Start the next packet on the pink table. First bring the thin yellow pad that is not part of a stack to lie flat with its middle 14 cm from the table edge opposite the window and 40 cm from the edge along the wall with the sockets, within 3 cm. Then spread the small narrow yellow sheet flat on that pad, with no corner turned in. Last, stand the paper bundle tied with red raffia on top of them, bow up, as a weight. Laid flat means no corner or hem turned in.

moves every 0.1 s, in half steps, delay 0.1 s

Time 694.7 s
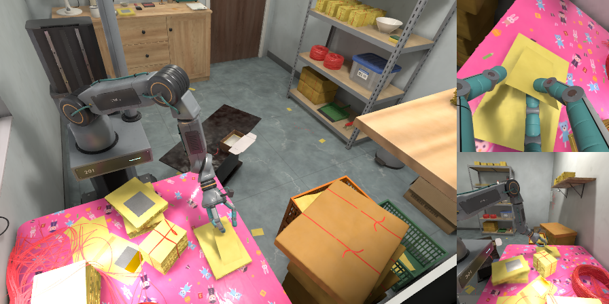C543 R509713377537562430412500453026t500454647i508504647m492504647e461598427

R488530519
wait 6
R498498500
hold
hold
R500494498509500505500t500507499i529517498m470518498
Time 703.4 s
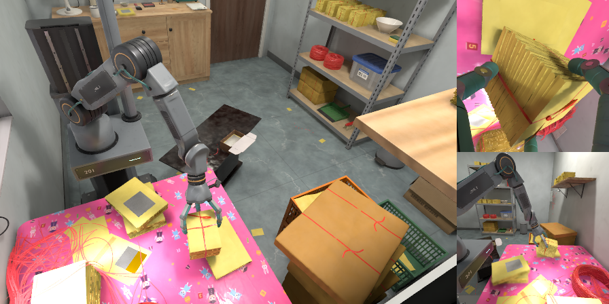C543 R491698372514588454526452416101t500446647i552525647m443528647e444576420

R555510510500470500500i461486492m540485494
R549522511500482500500t500505499i467493495m533491497
R543534509t500498500i475498498m525497499
R529542507t500493501i481502500m519501501
R515540504498498498500t500490501i485505500m514504501
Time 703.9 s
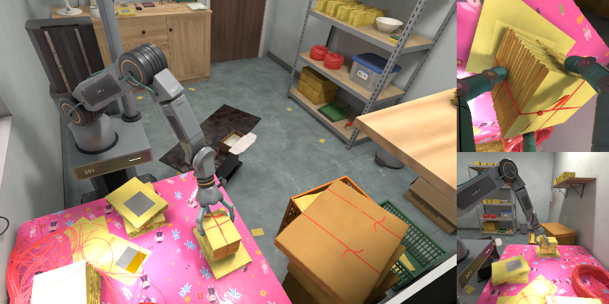C543 R502702375523588458542452423093t500454647i553521647m444523647e448581419

R504528502t500489500i488507500m511505500
Rt500499500i484499499m517498500
R500506500t500512499i472490497m529489498
Rt500523498i462482493m540482495
R498502500t500519497i462483492
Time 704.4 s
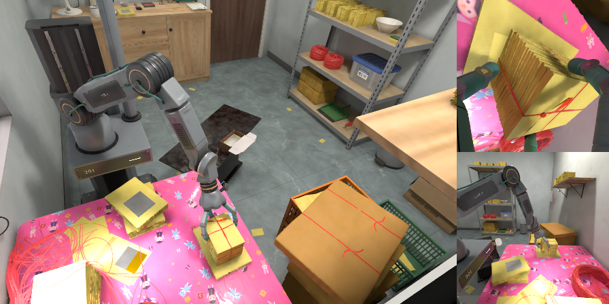C543 R505708375524587458542451423100t500447647i552525647m443527647e451586419

Rt500508499i465487494m537486496
Rt500499500i474493498m528493499
Rt500498501i485495500m516495501
R498502500t500500499i495499500m505499501
R498500500t500500499i501501500m499501500
Rt500498500i502502500m498502500
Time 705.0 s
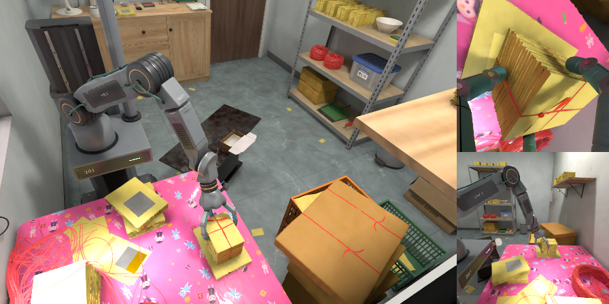C543 R505708375524587457542451424095t500455647i553523646m442525647e451586419

R498496500t500494500i504503500m496503500
R496480502t500476500i513512500m487512500
R495460507t500466500i520517499m477520493
R489438513t500471499i518516497m482517493
R484422522t500484498i509509498m493508496
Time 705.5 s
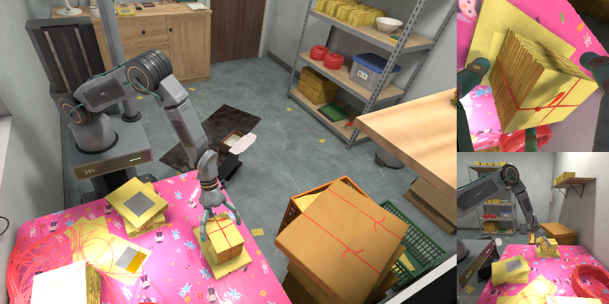C543 R504704376524587458542451423142t500427647i569537647m424541644e450584419

R478406535t500494498m503500501
R471398548t500495499m507497504
R466400556t500497499
R464410558
R466428556
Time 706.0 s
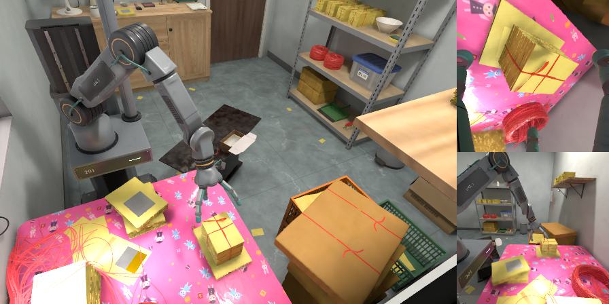C543 R499684385524587457542451424142t500415645i574542645m426543645e438567429

R471444546
R481466530
hold
hold
hold
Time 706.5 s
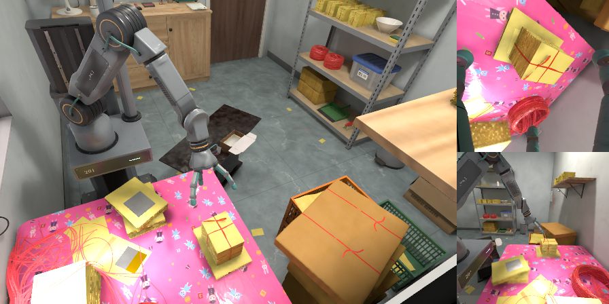C543 R495677391524587457542451423142t500415645i574542645m426542645e433561434

hold
hold
hold
hold
hold
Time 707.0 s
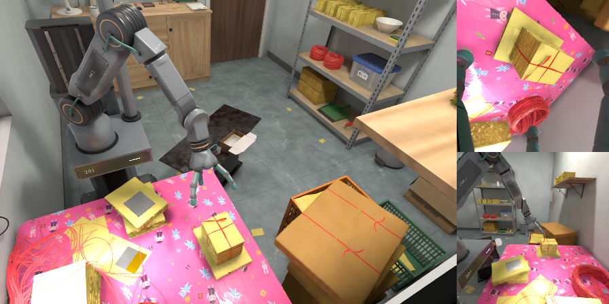C543 R495677391524587458542451423142t500415645i574542645m426542645e433561434

hold
hold
hold
hold
hold
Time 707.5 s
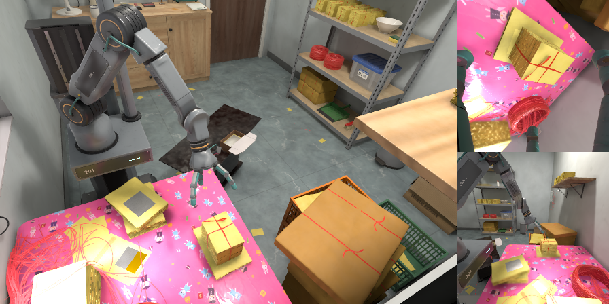C543 R495677391524587458542451423142t500415645i574542645m426542645e433561434

done
